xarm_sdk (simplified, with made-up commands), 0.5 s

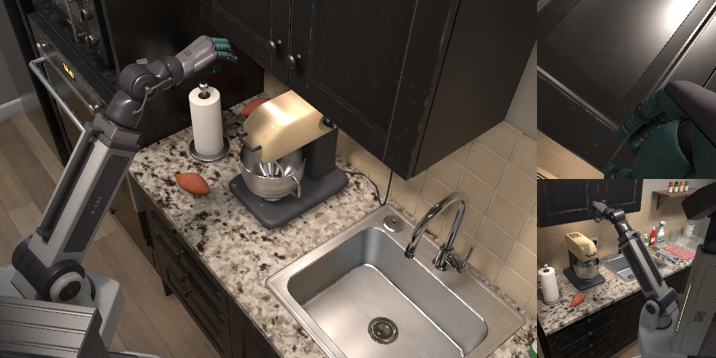R 488 -347 1499, 54 -54 -65, 45 -47 76, 28, tips 15 26 122, 21 69 123, 4 69 123, -12 70 120, -28 72 108. Camera -648 -612 2321, 68 9 -73, 14 -99 0
arm.set_servo_cartesian([488.1, -346.6, 1499.4, 130.4, -0.5, 44.6])
arm.set_gripper_position(253)
arm.move_thumb(15.2, 26.0, 122.2)
arm.move_index(21.2, 68.7, 122.9)
arm.move_middle(4.1, 68.7, 122.7)
arm.move_ring(-12.4, 70.0, 119.8)
arm.move_little(-27.7, 71.6, 107.6)

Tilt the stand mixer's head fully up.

arm.set_servo_cartesian([487.7, -345.8, 1483.2, 130.4, -0.5, 44.6])
arm.set_gripper_position(250)
arm.move_thumb(15.4, 26.2, 121.8)
arm.move_index(21.2, 68.9, 122.9)
arm.move_middle(4.1, 68.9, 122.8)
arm.move_ring(-12.5, 69.9, 119.8)
arm.move_little(-27.7, 71.8, 107.4)
